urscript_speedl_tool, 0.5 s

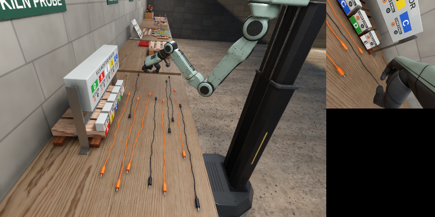R -58 475 1248, 0 88 48, -100 0 0, 9, tips 22 36 129, 23 77 131, 8 52 90, -13 48 79. Base. Camera 622, 3 53 85, 100 -6 0

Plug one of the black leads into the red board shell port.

speedl(in_tool([0.038, 0.000, 0.070, 0.00, 0.00, 0.00]), a=5)
rq_move(234)
set_thumb([0.000, 0.000, 0.000])
set_index([0.000, 0.000, 0.000])
set_middle([0.000, 0.000, 0.000])
set_ring([0.000, 0.000, 0.000])
set_base([0.000, 0.000, 0.000])
